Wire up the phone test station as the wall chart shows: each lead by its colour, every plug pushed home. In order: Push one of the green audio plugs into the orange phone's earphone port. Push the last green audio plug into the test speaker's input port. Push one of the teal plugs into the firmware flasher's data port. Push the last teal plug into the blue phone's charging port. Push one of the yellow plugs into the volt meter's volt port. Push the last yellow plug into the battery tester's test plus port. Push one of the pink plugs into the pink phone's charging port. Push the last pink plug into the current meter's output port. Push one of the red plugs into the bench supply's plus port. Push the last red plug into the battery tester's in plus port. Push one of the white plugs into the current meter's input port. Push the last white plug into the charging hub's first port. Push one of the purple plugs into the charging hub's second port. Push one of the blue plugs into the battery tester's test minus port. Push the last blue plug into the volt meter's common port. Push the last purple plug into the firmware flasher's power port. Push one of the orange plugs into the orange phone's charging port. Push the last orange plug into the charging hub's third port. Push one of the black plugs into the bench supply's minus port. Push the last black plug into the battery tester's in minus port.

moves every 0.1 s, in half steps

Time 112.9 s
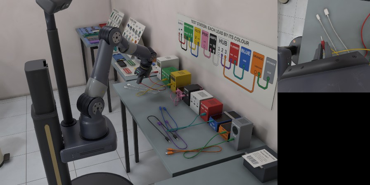C526 R496690676470591530571500570010e463593606

R522498524502558499500
R522498524501560497500
R522498524499560498500
R520498525500560500500
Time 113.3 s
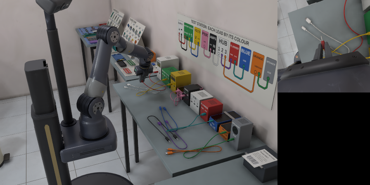C526 R501690681486591539595500532010e460592605

R520498525502560499500
R522498524502560499500
R522498524502560499500
R522498524500560500500
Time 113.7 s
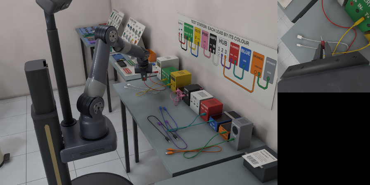C526 R505690687505591542599500488010e458591606

R522496524500560500500
R523498526500560500500
R523498526502560499500
R523498526502560499500
